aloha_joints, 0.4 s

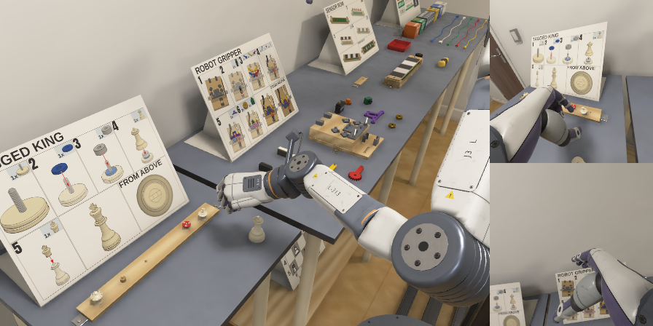R joints 86 44 -78 124 -145 69 -56, 576 -46 491, 39 65 -66, 91 -39 15, 96, tips 15 -12 123, 21 106 124, 4 106 125, -13 107 122, -28 104 102. L joints -5 51 -30 111 -14 -48 108, 499 316 110, 44 -26 -86, -76 -62 -20, 18, tips 15 -24 124, 15 -70 125, 6 -43 74, -10 -40 66, -21 -39 60. Torso joints 906. Camera 81 928 719, 44 -69 -57, -83 -56 3
[-0.092, 0.884, -0.515, 1.930, -0.244, -0.840, 1.889, 0.19, 0.015, -0.024, 0.124, 0.015, -0.070, 0.125, 0.006, -0.043, 0.074, -0.010, -0.040, 0.066, -0.021, -0.039, 0.060, 1.500, 0.771, -1.367, 2.164, -2.539, 1.208, -0.985, 1.00, 0.015, -0.012, 0.123, 0.021, 0.106, 0.124, 0.004, 0.106, 0.125, -0.013, 0.107, 0.122, -0.028, 0.104, 0.102, 0.906]

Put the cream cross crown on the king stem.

[-0.107, 0.685, -0.428, 1.874, -0.377, -0.975, 2.049, 0.19, 0.015, -0.023, 0.124, 0.015, -0.070, 0.125, 0.006, -0.043, 0.074, -0.010, -0.040, 0.066, -0.021, -0.039, 0.059, 1.500, 0.771, -1.367, 2.164, -2.538, 1.208, -0.985, 1.00, 0.015, -0.012, 0.123, 0.021, 0.106, 0.124, 0.004, 0.106, 0.125, -0.013, 0.107, 0.122, -0.028, 0.104, 0.102, 0.906]
